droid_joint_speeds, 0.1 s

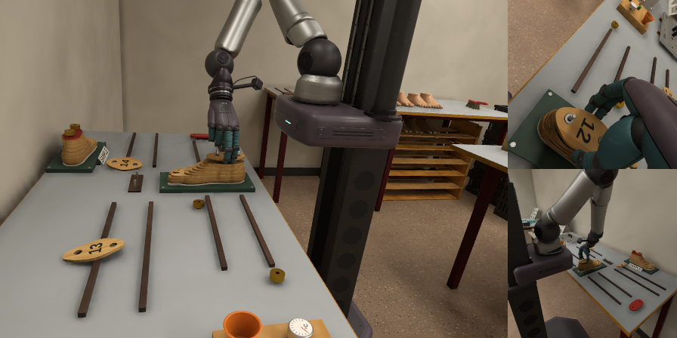R joints 64 50 59 136 -21 25 -86, 300 51 86, 0 -5 -100, -4 100 -5, 47, tips 15 14 124, 24 76 125, 6 76 125, -10 42 56, -22 42 51. Torso joints 696. Base. Camera 458 899 378, -25 -90 -35, -97 23 10

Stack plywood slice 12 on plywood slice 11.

[0.01, 0.02, -0.01, 0.00, -0.01, -0.01, -0.02, 0.66, 0.000, 0.000, 0.000, 0.000, 0.000, 0.000, 0.000, 0.000, 0.000, 0.000, 0.000, 0.000, 0.000, 0.000, 0.000, 0.000, 0.000, 0.000, 0.00]
